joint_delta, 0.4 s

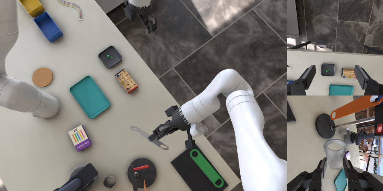R joints 13 54 -22 83 -13 88 44, 321 -64 133, -78 11 -62, -57 28 77, 39. L joints -30 47 -67 86 44 76 139, 546 286 194, 0 0 -100, 0 -100 0, 85. Camera 269 -46 929, 14 15 -98, 75 -66 0

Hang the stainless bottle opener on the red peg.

R493482545530456511377491
